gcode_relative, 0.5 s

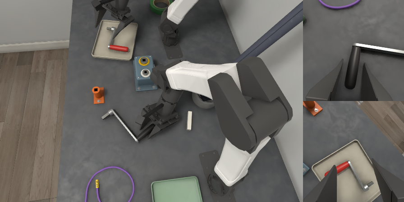R 329 -301 930, 46 15 -87, 73 -62 28, 75. L 255 93 838, 39 37 -84, 47 -87 -16, 42. Camera 289 248 1451, -12 -39 -91, -98 22 3

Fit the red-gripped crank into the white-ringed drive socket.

T2 G91 G1 X3.9 Y-5.3 Z0.1 A-1.4 B-1.4 C-0.2 S42.2
